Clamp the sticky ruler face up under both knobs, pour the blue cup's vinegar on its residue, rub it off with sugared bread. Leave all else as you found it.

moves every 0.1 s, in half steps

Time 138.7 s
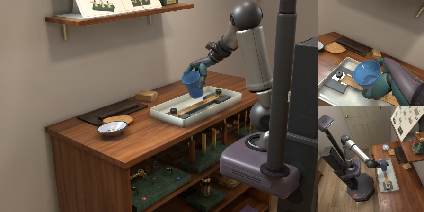C520 R534627671476595481427494568065t516509625i524589625m506589625r490543556l478542551e566545585

R570534585520500472500
R561536573518500475500
R547532552512500482500
R533522536509500487500
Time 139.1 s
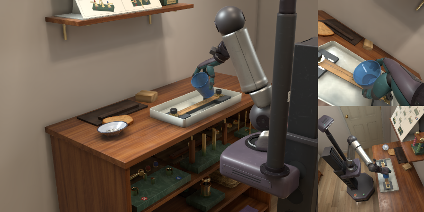C520 R546633686491599491426499567065t516509625i524589625m506589625r490543556l478542551e555549595

R518512517
hold
R502500501
hold
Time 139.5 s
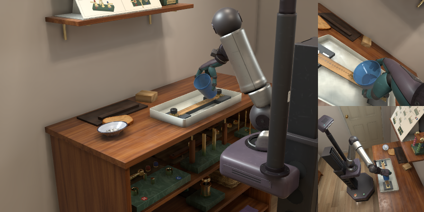C520 R548635688494600493426500567065t516509625i524589625m506589625r490543556l478542551e554550597

hold
R500494496513500489500
R497490494523500478500
R494488490530500473500
